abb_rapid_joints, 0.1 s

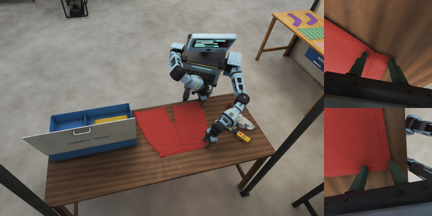R joints 132 -12 -121 117 -93 53 5, 258 59 19, 0 1 -100, -86 -51 0, 51. L joints 101 26 -83 58 -93 65 -30, 673 175 17, 16 -28 -94, 86 51 0, 52. Torso joints 397. Base. Camera 1670 73 1488, -64 -17 -75, -29 96 3
T_ROB_R: MoveAbsJ [131.6,-11.8,-121.2,117.3,-92.8,53.3,5.5], vmax, fine, tool0;
T_ROB_R: g_MoveTo 51.3;
T_ROB_L: MoveAbsJ [100.9,25.7,-82.6,57.6,-92.9,65.4,-30.2], vmax, fine, tool0;
T_ROB_L: g_MoveTo 52.3;
Set_torso [396.8];
Set_base [0.0,0.0,0.0];

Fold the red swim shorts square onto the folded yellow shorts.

T_ROB_R: MoveAbsJ [131.6,-11.8,-121.1,117.2,-92.5,53.3,5.2], vmax, fine, tool0;
T_ROB_R: g_MoveTo 50.3;
T_ROB_L: MoveAbsJ [100.9,25.9,-82.6,57.8,-92.9,65.3,-30.1], vmax, fine, tool0;
Set_base [0.0,0.1,0.0];
